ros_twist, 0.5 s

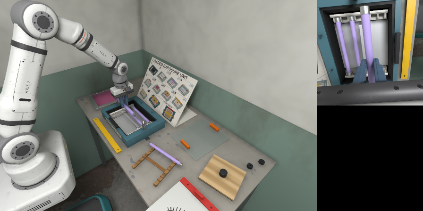R 507 176 147, 0 0 -100, -99 -12 0, 15. Base. Camera 273 -589 735, 40 68 -61, 86 -52 -1

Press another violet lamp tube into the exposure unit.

twist: {linear: {x: 0.001, y: 0.004, z: -0.099}, angular: {x: 0.08, y: 0.01, z: 0.00}}
gripper: {position: 0.000}
cmd_vel: {linear: {x: 0.000, y: 0.000}, angular: {z: 0.000}}
